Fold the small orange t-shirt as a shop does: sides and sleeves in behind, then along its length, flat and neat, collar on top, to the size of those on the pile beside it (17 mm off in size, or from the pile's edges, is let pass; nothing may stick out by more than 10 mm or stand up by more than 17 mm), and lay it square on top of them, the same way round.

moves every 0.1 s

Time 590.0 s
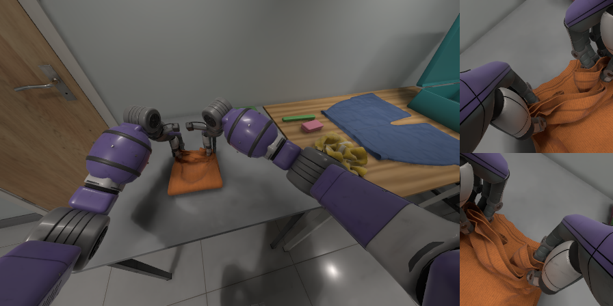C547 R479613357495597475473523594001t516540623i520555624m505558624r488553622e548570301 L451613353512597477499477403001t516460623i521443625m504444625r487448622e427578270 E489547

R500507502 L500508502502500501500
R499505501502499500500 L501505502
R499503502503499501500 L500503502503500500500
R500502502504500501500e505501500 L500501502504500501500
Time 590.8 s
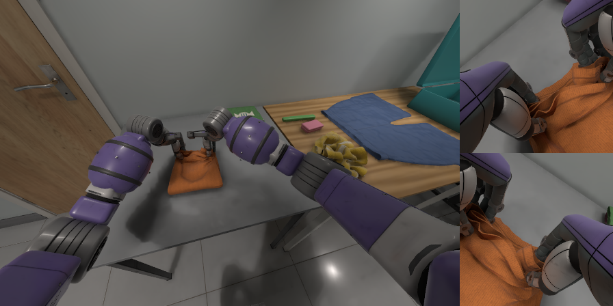C547 R478616359493599488472509596007t515537623i521558625m504560625r488559622e551572299 L451616356510599490500490400006t516463624i521441625m504442625r487442622e426582266 E489547

R499501503508500501500t500489501i500509500m500507500r500509500 L500501503508500501500t499510501i500494501m500493501r500492500
R499500503507500501500t500497500i500502500m500502500r500503500 L499500503507500501500t500503500i500498500m500498500r500498500
R499500503506500501500t500494500i500506500m500506500r500506500 L500500503506500501500t500507500i500493500m500493500r500493500
R498500503506500501500t500498500i500502500m500502500r500502500 L500500504506500501500t500501500i500499500m500499500r500499500
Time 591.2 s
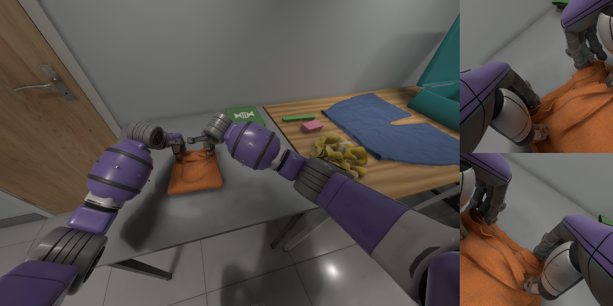C547 R478616361492600499472499596022t515529624i521565625m504565625r487566621e552574298 L451616358508600501500501400020t515471624i521436626m504436625r487435622e426584263 E489547

R499500504505500501500t500493500i500507500m500507500r500507500 L500500504505500500500t500506500i500494500m500494500r500494500
R499500505505500501500t500498500i500502500m500502500r500502500 L500500505505500500500t500502500i500498500m500498500r500498500
R499500505505500501500t500493500i500506500m500506500r500506500 L500499505505500501500t500507500i500493500m500493500r500493500
R499499505505500500500t500498500i500502500m500502500r500502500 L500499505505500501500t500501500i500499500m500499500r500499500
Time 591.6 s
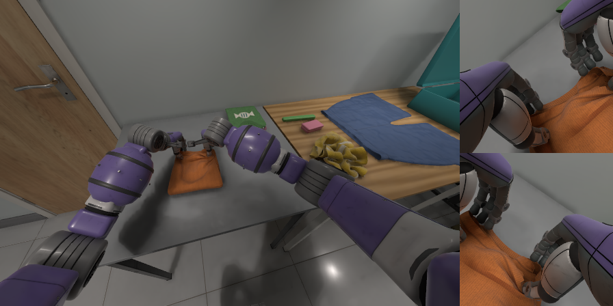C547 R477616363490599506472491596032t515523624i521571625m504571625r487571622e553575297 L451616360507599509500509400030t515475624i521431626m504431625r487430622e426585261 E489547

R499499505504500500500t500493500i500506500m500506500r500507500 L500499505505500501500t500506500i500494500m500494500r500494500
R499499504504500501500t500498500i500502500m500502500r500502500 L500499504504500500500t500502500i500499500m500499500r500499500
R499499503504500501500t500494500i500506500m500506500r500506500 L500499503504500500500t500507500i500493500m500493500r500493500
R499499503504500501500t500498500i500502500m500502500r500501500 L500499503t500502500i500499500m500499500r500499500
